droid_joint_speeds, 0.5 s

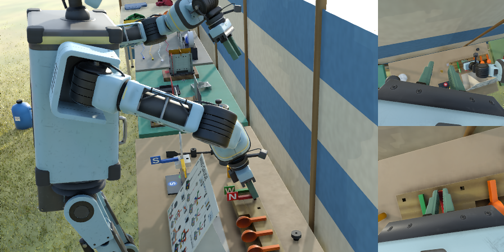R joints 78 30 -113 88 -135 56 92, 481 -185 769, 35 -7 -93, -18 -98 0, 11. L joints 90 27 -62 96 -109 89 27, 539 74 1174, 40 -30 -87, -59 -81 1, 36. Torso joints 514. Base. Camera -75 -1459 1644, 24 88 -41, 95 -30 -7

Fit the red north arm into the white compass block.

[0.20, 0.05, -0.10, 0.18, 0.13, -0.16, -0.52, 1.00, 0.00, 0.00, 0.00, 0.00, 0.00, 0.00, 0.00, 0.67, 0.001, 0.000, 0.000, 0.000]
